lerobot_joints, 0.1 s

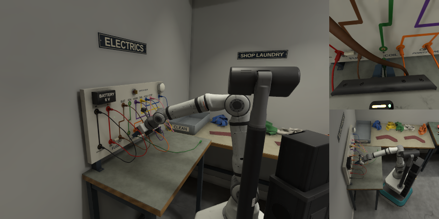R joints -44 4 107 -14 18 17, 505 403 121, 62 48 -62, 62 -78 0, 10. Torso joints 231. Base. Camera -420 597 492, 90 -37 -23, -38 -93 0
{"j1.pos": -43.8, "j2.pos": 4.3, "j3.pos": 106.8, "j4.pos": -14.3, "j5.pos": 18.2, "j6.pos": 16.9, "grip.pos": 10, "t1.pos": 231.3, "forward.pos": 0.0, "left.pos": 0.0, "turn_left.pos": 0.0}

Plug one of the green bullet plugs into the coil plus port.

{"j1.pos": -43.5, "j2.pos": 5.2, "j3.pos": 104.6, "j4.pos": -12.5, "j5.pos": 19.0, "j6.pos": 15.1, "grip.pos": 0, "t1.pos": 231.3, "forward.pos": -0.1, "left.pos": 0.0, "turn_left.pos": 0.0}
